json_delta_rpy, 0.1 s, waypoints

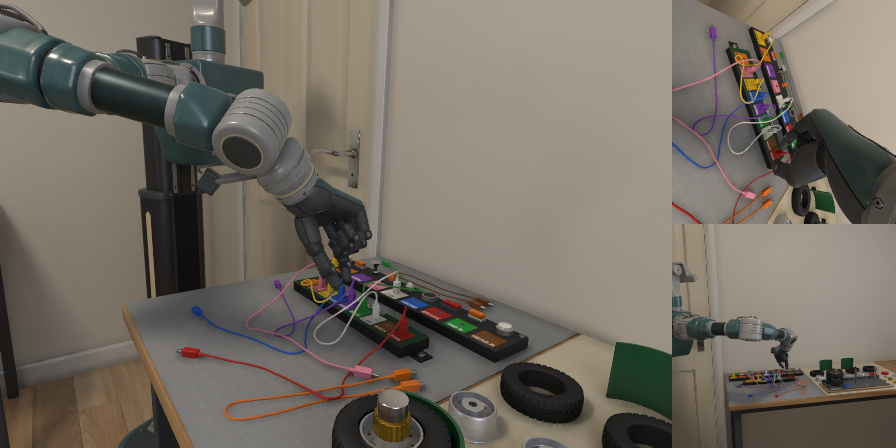R 543 -242 104, 37 4 -93, -8 100 1, 7, tips 15 31 124, 16 63 125, 6 44 74, -10 40 66, -21 39 59. Base. Camera 810 -708 293, -50 84 -21, 86 52 3

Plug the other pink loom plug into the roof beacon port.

{"arm": {"position": {"x": 17.2, "y": -29.1, "z": -10.2}, "rotation": {"roll": 0.7, "pitch": -9.0, "yaw": 2.4}, "thumb": {"thumb_x": -0.4, "thumb_y": -0.8, "thumb_z": 0.0}, "index": {"index_x": -0.3, "index_y": -0.4, "index_z": 0.2}, "middle": {"middle_x": -0.3, "middle_y": 0.0, "middle_z": -0.6}, "ring": {"ring_x": -0.1, "ring_y": -0.1, "ring_z": -0.4}, "little": {"little_x": 0.2, "little_y": 0.0, "little_z": 0.0}}}
